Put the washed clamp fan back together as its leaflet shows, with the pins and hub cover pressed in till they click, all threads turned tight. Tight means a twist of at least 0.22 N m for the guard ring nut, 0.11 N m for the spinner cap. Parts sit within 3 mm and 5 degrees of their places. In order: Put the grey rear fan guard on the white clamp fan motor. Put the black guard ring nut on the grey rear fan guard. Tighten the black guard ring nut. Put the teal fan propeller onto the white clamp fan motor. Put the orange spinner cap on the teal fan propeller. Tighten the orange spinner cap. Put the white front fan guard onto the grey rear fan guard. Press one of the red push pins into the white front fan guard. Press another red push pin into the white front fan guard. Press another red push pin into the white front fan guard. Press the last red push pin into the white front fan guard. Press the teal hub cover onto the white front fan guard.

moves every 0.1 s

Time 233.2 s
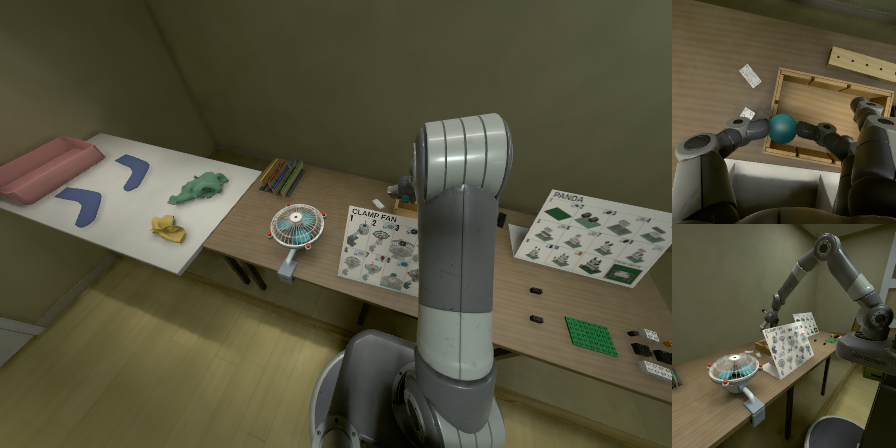C553 R569667412507590542599500484031t500471658i530595676m500524660r470595676e537545308

R452484488499492500500t500512495i500499500m500482492
R450484488499492500500t500513494m500481491
R450485488499492500500m500480490
R451484488500491500500
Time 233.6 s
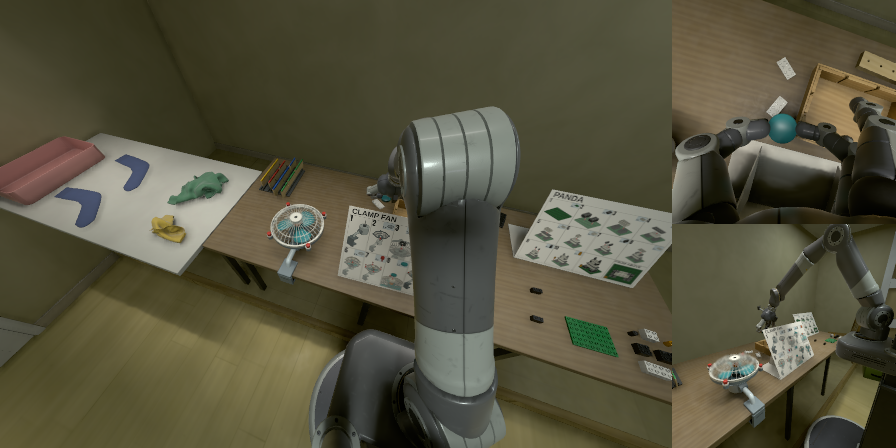C553 R547660406502590543600499496031t500471658i530594676m500525660r470595676e530539298

R452484488500491500500t500512494m500482491
R451485488499491500500t500508496i500499500m500487495r500499501
R450485488499491501500t500506497m500490496
R451484489500491501500
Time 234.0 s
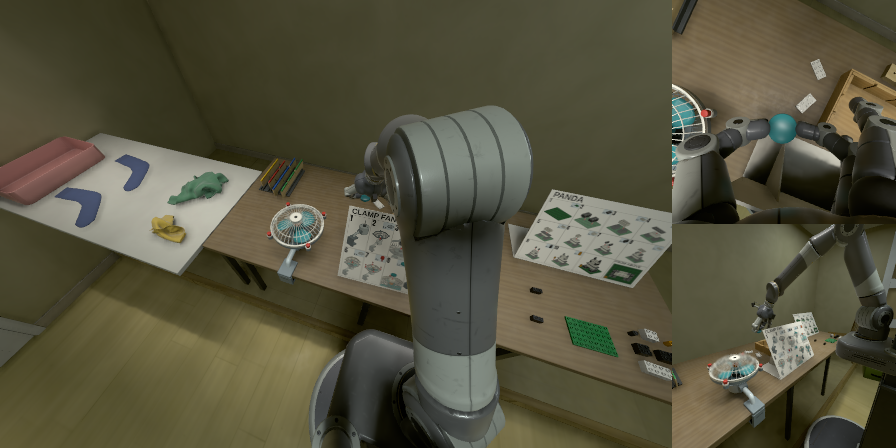C553 R525653400496590542599499510031t500471658i530593677m500525660r470594677e525535289

R452484489500491500500i500501500
R450484488499490500500
R450485488499490500500e490496486
R451485488500491500500e490497487
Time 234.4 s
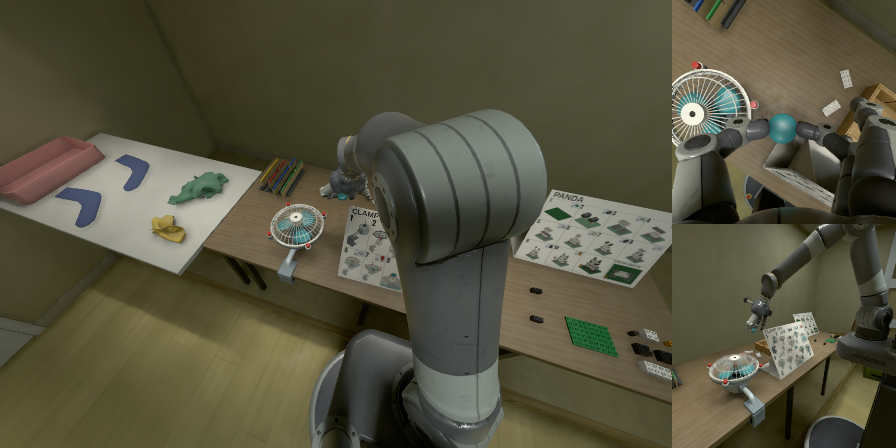C553 R502646395490591541597499525031t500471658i530594676m500525660r470594677e521533282

R451484488500491501500e492498488
R451484488500491501500e493499490
R450488488500491500500t500507497m500489496r500501499
R450494488500491500500m500490496
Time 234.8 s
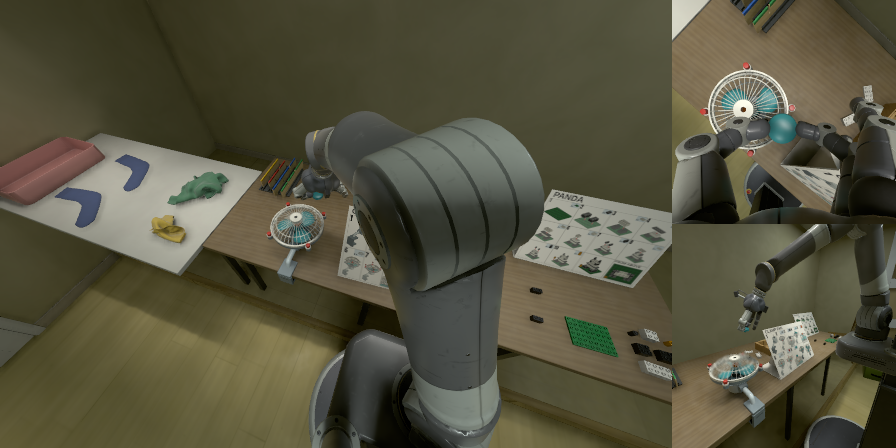C552 R480640390485590540593499538031t500471658i530594676m500525661r470594677e517533278

R453509488500491500500
R460524491500493500500
R473537494500495501500m500489495
R486541497500497501500t500508496m500487494
